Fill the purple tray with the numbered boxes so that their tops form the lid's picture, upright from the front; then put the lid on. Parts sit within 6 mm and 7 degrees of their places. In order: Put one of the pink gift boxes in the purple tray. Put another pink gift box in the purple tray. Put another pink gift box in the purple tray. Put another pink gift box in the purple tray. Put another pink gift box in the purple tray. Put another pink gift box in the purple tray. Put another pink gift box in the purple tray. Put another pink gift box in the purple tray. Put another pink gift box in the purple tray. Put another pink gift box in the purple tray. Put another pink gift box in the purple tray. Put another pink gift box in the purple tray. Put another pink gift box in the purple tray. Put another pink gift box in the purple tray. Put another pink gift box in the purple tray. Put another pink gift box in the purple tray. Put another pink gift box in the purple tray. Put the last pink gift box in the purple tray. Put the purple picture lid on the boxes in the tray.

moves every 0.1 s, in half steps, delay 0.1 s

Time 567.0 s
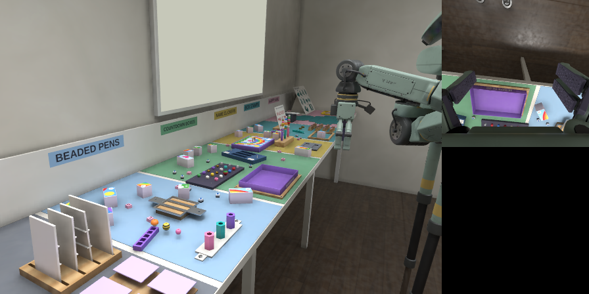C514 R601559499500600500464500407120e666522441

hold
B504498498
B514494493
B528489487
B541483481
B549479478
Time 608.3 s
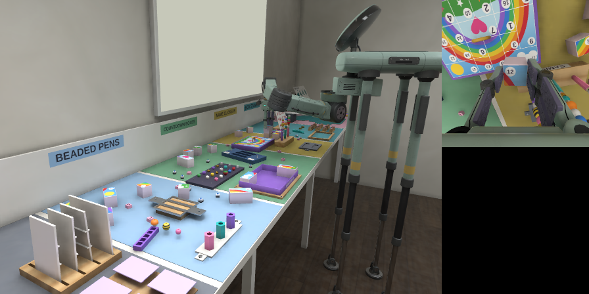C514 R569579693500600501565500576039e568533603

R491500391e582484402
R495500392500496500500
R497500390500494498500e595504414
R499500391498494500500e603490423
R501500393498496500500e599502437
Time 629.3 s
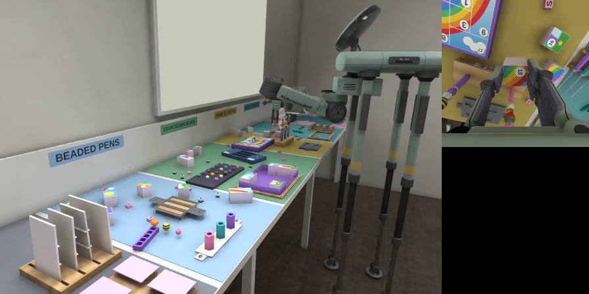C514 R584580721500600500514500599039e561521633

R460500392498478500500
R463502391500478500500
R464500393500478500500e550520388
R466500393498478500500e555522397
R466500393498478500500
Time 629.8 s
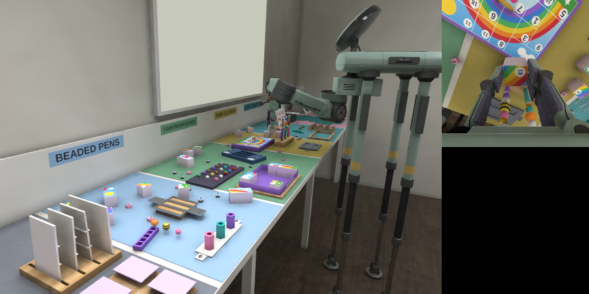C514 R574579692500600501493499600039e572524602

R467502391498478500500
R470502392498478500500
R471500390498476500500
R473500390498478500500e580526432
R472500392498478500500
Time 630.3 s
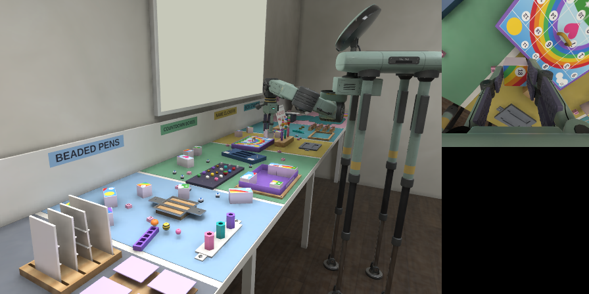C514 R566579663500600501472499596039e593529577

R473500390500478500500
R476500393498478500500e589484459
R478500393498478500500e588476467
R479500389498478502500
R481500388500478502500
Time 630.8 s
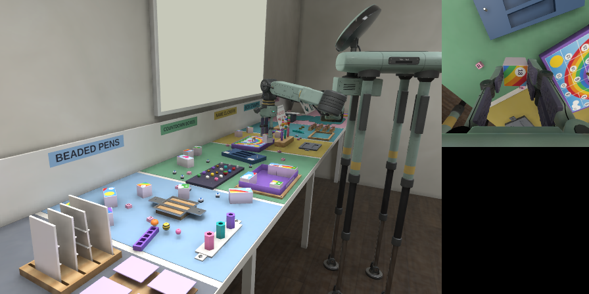C514 R559579633500600500452500588039e616531564

R483500390498478500500
R485500390498478500500
R485500390498478500500e551480496
R485500388498478500500e551474498
R487498389500478502500
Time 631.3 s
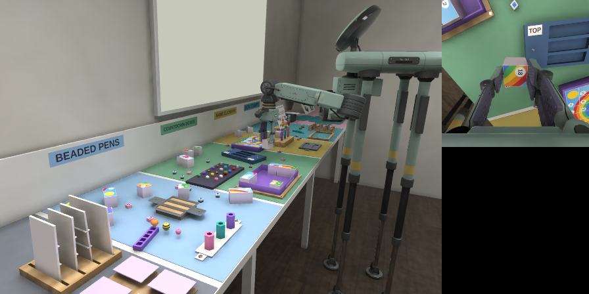C514 R555579603501600500435500576039e633532560

R491500391500478502500
R491500387498478500500
R493500390498478500500
R493502390498476500500
R495506406498476502500
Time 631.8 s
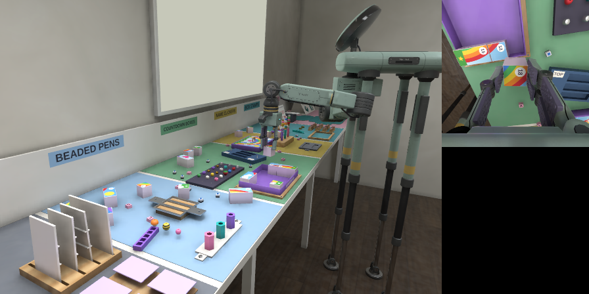C514 R553579572500600501421500561039e641531559

R497512427498478502500
R498518459
R498522486498496500500
R498516500
hold
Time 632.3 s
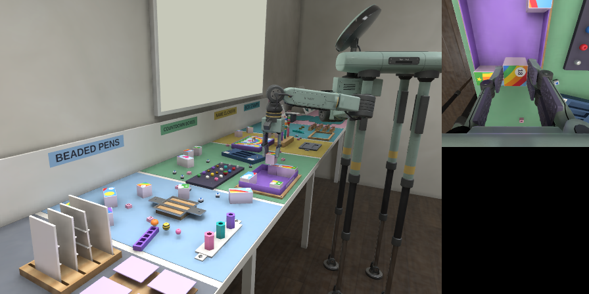C514 R552583555500600500412500548039e642533558

hold
hold
R498508500
R498516500
R498534500
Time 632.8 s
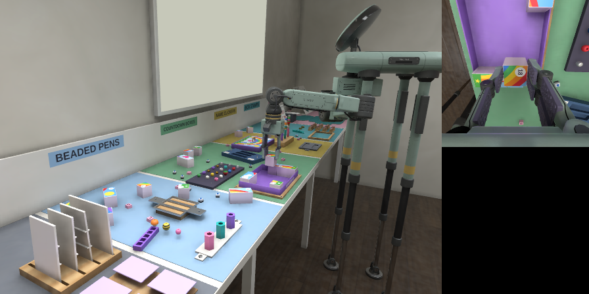C514 R552585555500600500412500548039e642534558

R500548502
R502550502
R502540502
R502528502
R500514500
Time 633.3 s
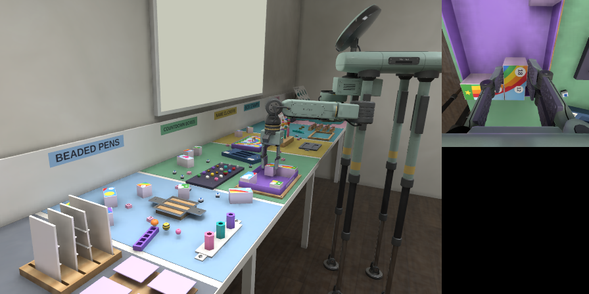C514 R552596556500600500412500548039e642539558

R500506500
hold
hold
R500500500500500500510
R500500500500500500505
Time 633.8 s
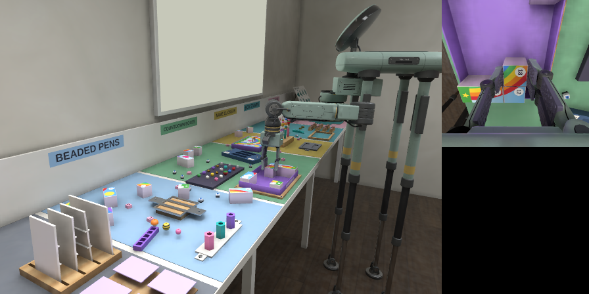C514 R552597556500600500412500548039e642540557

hold
hold
R500498500
R500486500
R501472504500502500500
R504458525500508500500
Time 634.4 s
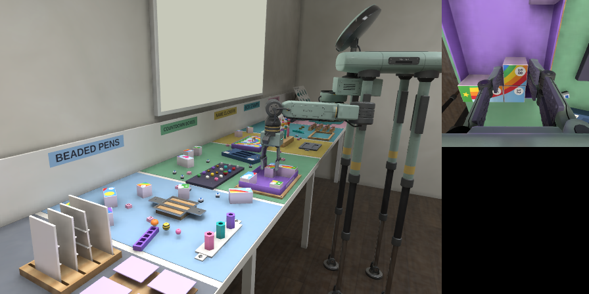C514 R552596556500600500412500548044e642539557

R506450550500518500500
R510464577500524500500
R513486595502526500510e502498500
R516496606500528498500e496502499
R515500608500526498500
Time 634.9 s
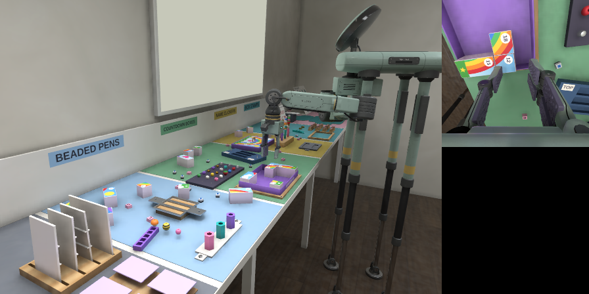C514 R554587571499600500422500562044e643535558

R514500605502526498500
R514500605502526500500
R514500605502524500500
R515500608502526500500
R514500605500526500500
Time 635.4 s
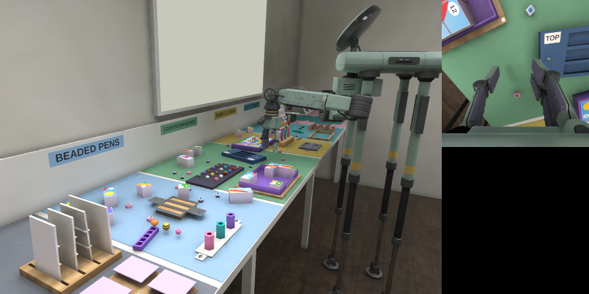C514 R558587601500600500439500579054e638533559

R516502606500526498500
R516502606502524498500
R514500605502524500500e430498517
R513498607502526500500
R514500603502526498500
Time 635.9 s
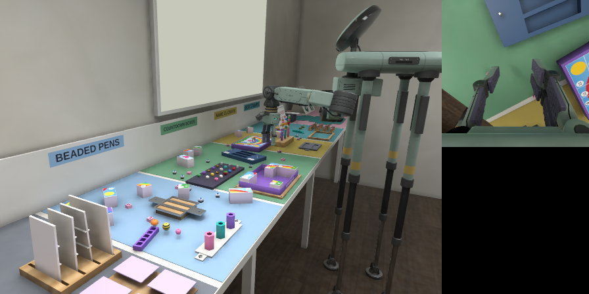C514 R562587630500600499460501592054e622531562

R515500608502526498500
R514500605502524500500
R516500606502524500500
R516500606500526500500
R513500607500526500500
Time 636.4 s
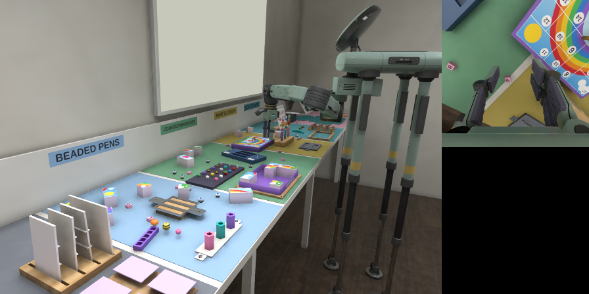C514 R566587658500600500483500598054e598526574

R514500605502526500500e417494580
R515500608502526500500
R515500608502526500500
R514500603502524500500
R514500603502524500500
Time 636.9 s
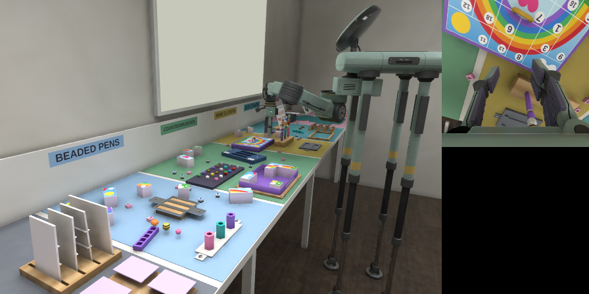C514 R570587688500600499508501600054e575522598

R513500607502526500500
R514500605502524500500
R514500603502524500500e465508606
R514498603502526500500e473512607
R514500605500526500500
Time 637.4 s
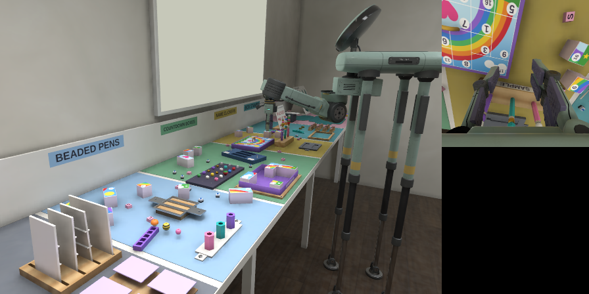C514 R574587717500600500530500595054e562522627

R514502601500526500500
R512504591502526500500
R511508575502524500500
R506510550502518500500
R504508529502510500500
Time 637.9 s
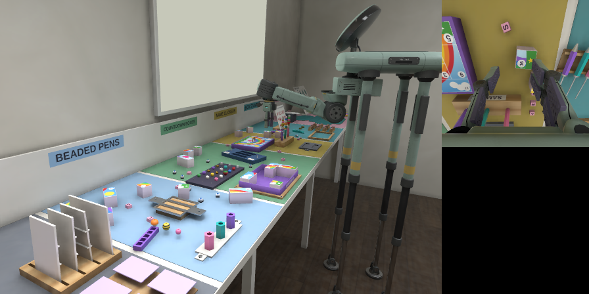C514 R577588743500600499553501585054e559524655

R500504512
hold
R498500500502500500500
hold
R500502500
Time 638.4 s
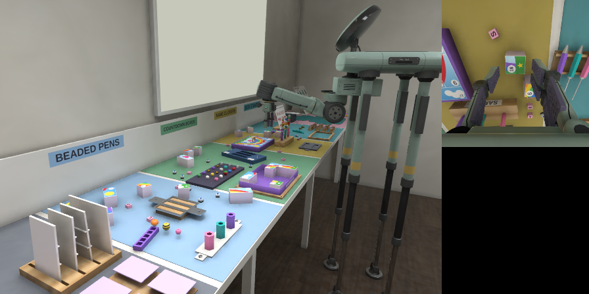C514 R578589746500600500557500582054e559525658

R498514502
R493526503
R495534503
R500536502
R500528500
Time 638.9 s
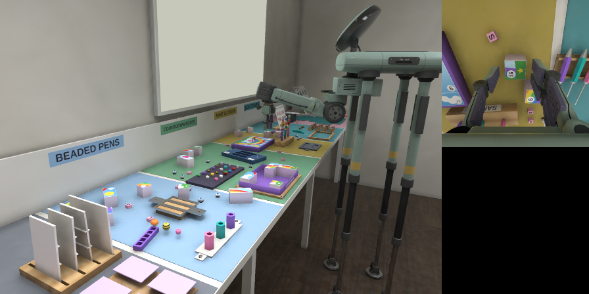C514 R577594747500600500557500582054e559528658

R500518500
hold
hold
R500500500500500500482
hold
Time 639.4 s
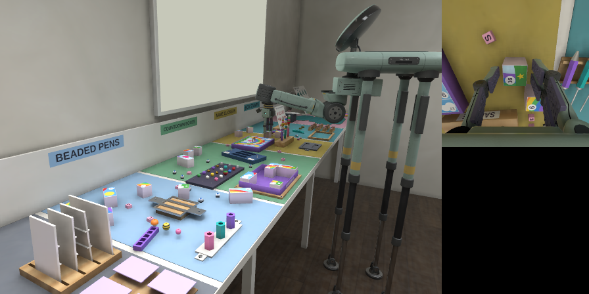C514 R577598747500600500557500582054e558530659

hold
hold
hold
hold
hold
hold
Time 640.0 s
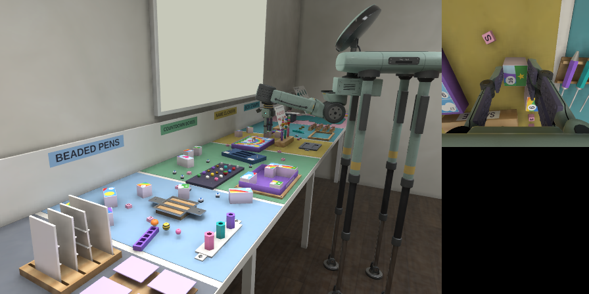C514 R577598747500600500557500582039e558530659

R500486498
R500468498
R497442491500502500500
R495426481500506500500
R487428453500512500500
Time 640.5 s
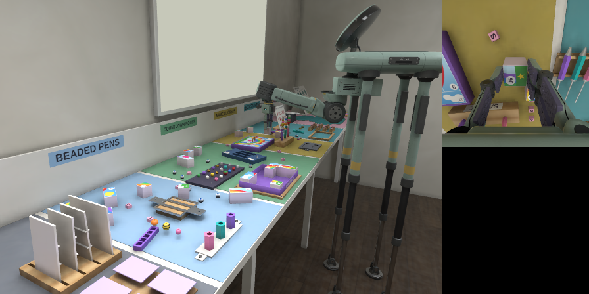C514 R577589746500600500558500582039e559526658

R481442426500520500500
R477468403498522500500e499500403
R476492395498520500500
R474502393498520500500
R475502389498520500500
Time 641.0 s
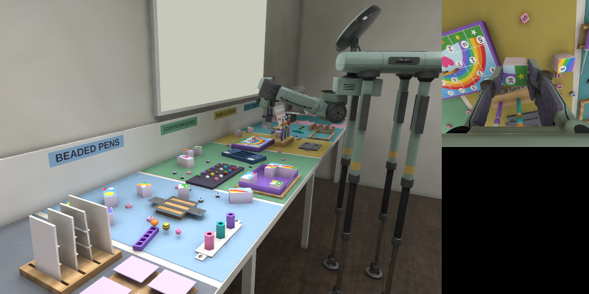C514 R571579723500600500571500570039e560523636

R477500391500520500500
R477502389498520500500
R479502389498520500500
R481502390498520498500e544534400
R481500392498520498500e549538405
